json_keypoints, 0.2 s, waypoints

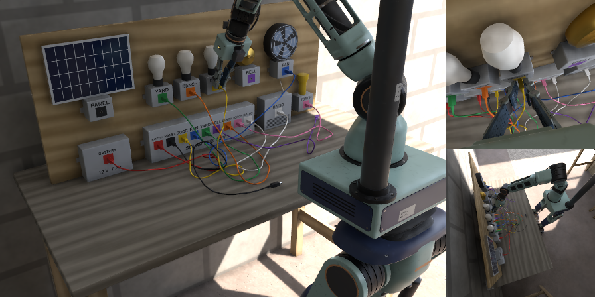R 660 -3 237, 50 0 -87, -2 -100 -1, 17. Base. Camera -567 803 684, 75 -50 -43, -56 -83 -3
{"arm": {"points": [600.6, -2.6, 341.5, 660.3, 15.8, 237.4, 659.7, -21.1, 237.1]}, "base": [0.0, 0.0, 0.000]}

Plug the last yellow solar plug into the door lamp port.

{"arm": {"points": [598.4, -2.8, 341.3, 659.2, 22.7, 237.8, 658.3, -28.3, 237.3]}}
